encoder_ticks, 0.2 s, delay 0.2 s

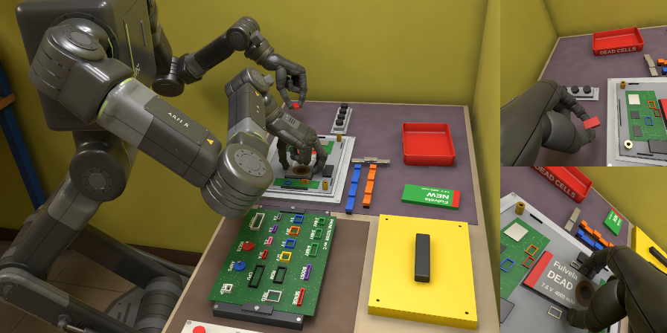R joints 55 17 -83 113 17 -107 98, 396 -10 20, 0 0 -100, 96 -27 0, 53, tips 15 13 124, 23 81 125, 7 81 125, -10 40 63, -21 39 56. L joints 2 34 -4 133 32 -79 47, 398 210 74, 7 -40 -91, -98 -18 0, 2, tips 15 -34 125, 16 -59 126, 7 -45 63, -10 -43 56, -22 -42 51. Torso joints 270. Base. Camera 362 -992 636, -7 85 -53, 99 2 -10
2677,2238,1103,3331,2243,832,3162,53,15,13,124,23,81,125,7,81,125,-10,40,63,-21,39,56,2073,2433,1998,3560,2416,1152,2581,2,15,-34,125,16,-59,126,7,-45,63,-10,-43,56,-22,-42,51,270,0,0,2048

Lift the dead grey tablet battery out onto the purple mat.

2688,2236,1120,3344,2258,811,3153,38,16,35,121,22,69,124,6,69,123,-10,40,59,-21,39,54,2072,2433,1998,3560,2416,1152,2581,0,16,-43,122,18,-49,123,7,-45,63,-10,-43,55,-21,-41,51,270,0,0,2048
